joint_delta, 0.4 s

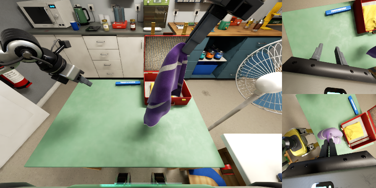R joints 101 44 -56 113 -63 101 2, 345 -111 435, 7 37 -93, 98 -22 -1, 5. L joints 75 71 -69 122 -101 76 25, 443 255 241, 39 -18 -90, -42 -91 0, 40. Torso joints 456. Base. Head 0 49. Camera 118 0 527, 66 0 -75, 0 -100 0

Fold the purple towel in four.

R555385505380499494487497 L498501499500499497500500 T501 B500500500
